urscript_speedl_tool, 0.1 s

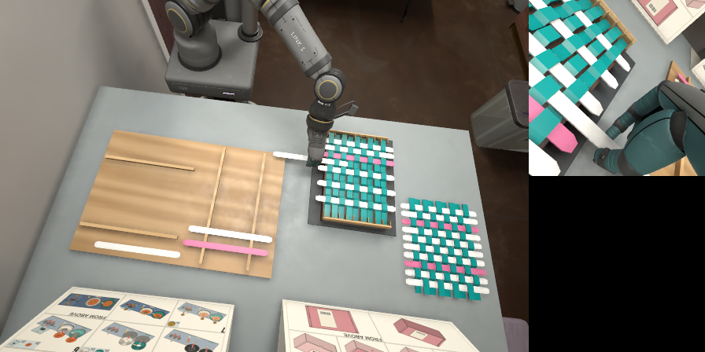R 164 652 281, 1 100 7, -16 7 -99, 5, tips 12 26 104, 13 51 105, 5 37 61. Base. Camera 690, 4 94 33, 100 -5 0

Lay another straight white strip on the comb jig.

speedl(in_tool([0.002, -0.001, -0.003, 0.00, 0.00, 0.00]), a=5)
rq_move(248)
set_thumb([0.000, 0.000, 0.000])
set_index([0.000, 0.000, 0.000])
set_middle([0.000, 0.000, 0.000])
set_base([0.000, 0.000, 0.00])
